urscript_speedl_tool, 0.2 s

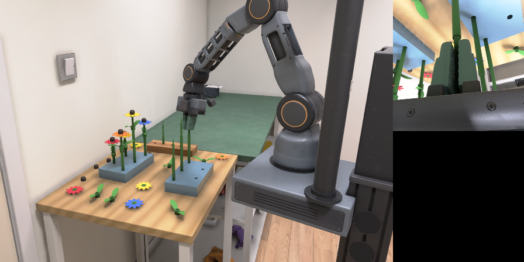R -26 363 1154, -14 97 -18, 79 0 -61, 6. Base. Camera 544, 0 31 95, 100 -1 0

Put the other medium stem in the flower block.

speedl(in_tool([0.005, -0.002, 0.025, 0.00, 0.00, 0.00]), a=5)
rq_move(255)
set_base([0.000, 0.000, 0.00])
